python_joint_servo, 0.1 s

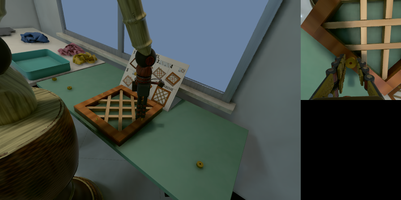R joints 33 19 27 110 0 22 -162, 424 -256 90, 0 0 -100, 78 63 0, 26. Torso joints 249. Base. Camera -67 -546 567, 73 37 -57, 52 -85 12
arm.servo_j([0.578, 0.340, 0.474, 1.928, 0.001, 0.392, -2.827])
arm.gripper.move(0.026)
torso.move(0.249)
base.move(0.000, 0.000, 0.000)

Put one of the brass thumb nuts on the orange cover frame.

arm.servo_j([0.579, 0.349, 0.473, 1.919, 0.002, 0.393, -2.828])
arm.gripper.move(0.017)
